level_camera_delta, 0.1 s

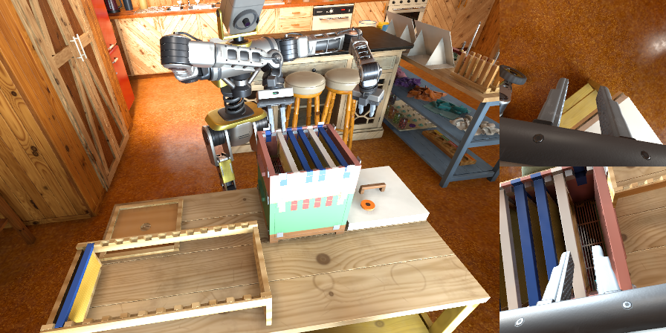R 71 455 775, 8 84 -54, -99 0 -13, 24. L 482 575 1091, 24 94 25, 74 -1 -67, 36. Base. Camera 821, -2 62 79, 100 4 0

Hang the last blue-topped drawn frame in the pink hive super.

R455494472500500500500 L500500499500500500500 B500500500
